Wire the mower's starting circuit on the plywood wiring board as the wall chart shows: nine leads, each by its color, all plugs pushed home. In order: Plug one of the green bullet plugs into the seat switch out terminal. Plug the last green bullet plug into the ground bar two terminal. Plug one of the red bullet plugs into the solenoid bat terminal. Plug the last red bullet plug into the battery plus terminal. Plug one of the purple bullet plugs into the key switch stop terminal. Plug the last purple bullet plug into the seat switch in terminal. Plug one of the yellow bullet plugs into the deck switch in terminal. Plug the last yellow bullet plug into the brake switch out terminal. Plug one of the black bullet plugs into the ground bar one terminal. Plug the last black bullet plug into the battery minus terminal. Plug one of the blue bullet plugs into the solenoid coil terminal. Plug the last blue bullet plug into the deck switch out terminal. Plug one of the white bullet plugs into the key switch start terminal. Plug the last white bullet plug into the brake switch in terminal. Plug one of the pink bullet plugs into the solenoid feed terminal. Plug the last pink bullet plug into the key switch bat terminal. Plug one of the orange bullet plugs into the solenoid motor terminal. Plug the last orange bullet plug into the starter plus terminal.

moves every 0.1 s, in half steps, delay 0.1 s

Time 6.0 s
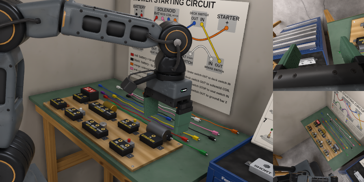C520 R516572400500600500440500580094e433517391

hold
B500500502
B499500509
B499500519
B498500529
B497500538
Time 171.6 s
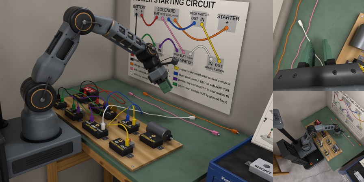C520 R543606552564575484476500403022e448531521

R553526539494472461500
R544538531498476466500
R534558524498480473500
R524576518499486480500
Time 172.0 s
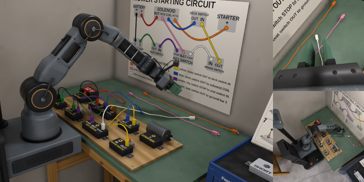C520 R553611559582557494493500400022e453536524

R513586509500492488500
R506584502
R502564497
R499540497
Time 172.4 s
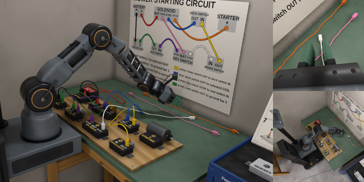C520 R557629562588548500500500400022e462547529

R497518498
R498506499
hold
hold
R508504498
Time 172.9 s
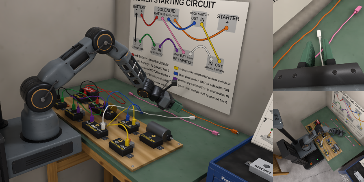C520 R557632562588548500500500400022e463549530

R517508499
R532514499
R545518500
R552524500
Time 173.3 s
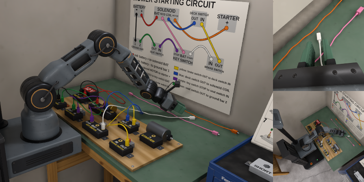C520 R563635562587548500500500400022e467553530

R552524500
R539524499
R524522499500498500500
R512520500
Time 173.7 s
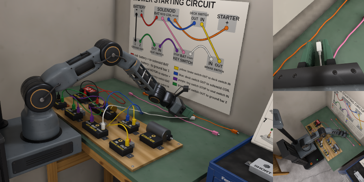C520 R571640562587549500500500400022e471560530

R504516500
R500512500
hold
hold
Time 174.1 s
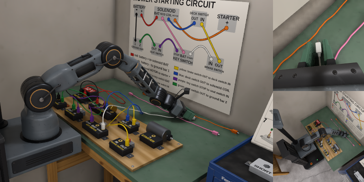C520 R572642562588548501501501400022e472563531

R500506500499500502478
hold
hold
hold
hold
